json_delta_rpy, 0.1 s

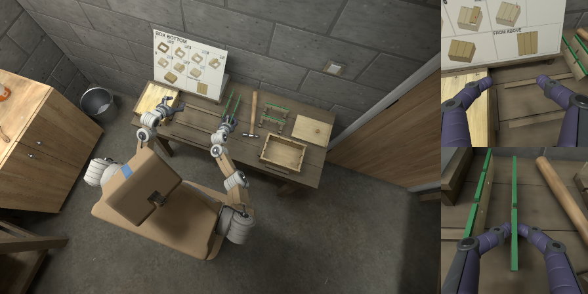R 598 -62 41, 82 -3 -57, -2 -100 2, 0, tips 0 -10 145, 0 7 146. L 519 226 201, 81 -12 -57, -14 -99 0, 59, tips 0 38 146, 0 -38 146. Base. Camera -4 -227 1385, 29 12 -95, 35 -94 -1

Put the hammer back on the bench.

{"right": {"grip": 0.05, "thumb": {"thumb_x": 0.0, "thumb_y": -2.5, "thumb_z": 0.3}, "index": {"index_x": 0.0, "index_y": 2.0, "index_z": 0.2}}}
